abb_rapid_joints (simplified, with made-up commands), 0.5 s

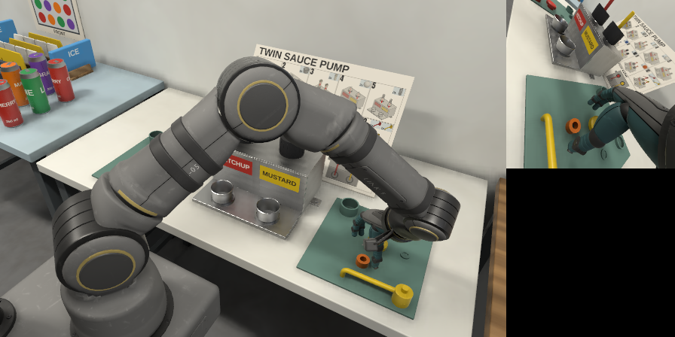R joints 35 45 -22 89 60 66 -126, 418 -279 50, 0 0 -100, 77 64 0, 69, tips 13 -1 105, 20 80 105, 5 80 106. Torso joints 534. Base. Camera -136 -322 616, 70 38 -60, 49 -87 2
MoveAbsJ [35.1,44.9,-21.9,89.2,60.0,66.3,-125.7], v10, fine, tool0;
g_MoveTo 68.7;
Set_thumb [12.7,-1.3,104.6];
Set_index [20.2,80.0,105.5];
Set_middle [5.4,79.9,105.6];
Set_torso [533.5];
Set_base [0.0,0.0,0.0];

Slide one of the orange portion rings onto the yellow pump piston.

MoveAbsJ [36.4,48.7,-20.6,88.2,61.2,64.6,-128.6], v40, fine, tool0;
g_MoveTo 51.8;
Set_thumb [12.7,8.4,104.6];
Set_index [20.2,70.2,105.5];
Set_middle [5.4,70.2,105.6];
